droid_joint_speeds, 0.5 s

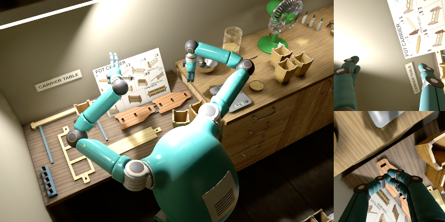R joints 119 113 -78 113 110 -98 -108, 396 -425 185, 0 0 -100, -73 69 0, 0, tips 0 -5 144, 12 4 146, -12 3 146. L joints 114 44 -42 113 40 -86 39, 586 -35 392, 88 -38 -29, -11 43 -90, 126, tips 0 75 145, 12 -74 147, -12 -74 147. Torso joints 390. Base. Camera -507 579 1443, 49 -44 -75, -69 -73 -2

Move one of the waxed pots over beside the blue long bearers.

[0.00, 0.00, 0.00, 0.00, 0.00, 0.00, 0.00, 1.00, 0.000, 0.000, 0.000, 0.000, 0.000, 0.000, 0.000, 0.000, 0.000, -0.06, 0.17, -0.22, -0.03, 0.61, 0.65, 0.00, 0.00, 0.000, 0.000, 0.000, 0.000, 0.000, 0.000, 0.000, 0.000, 0.000, 0.001, 0.000, 0.000, 0.000]
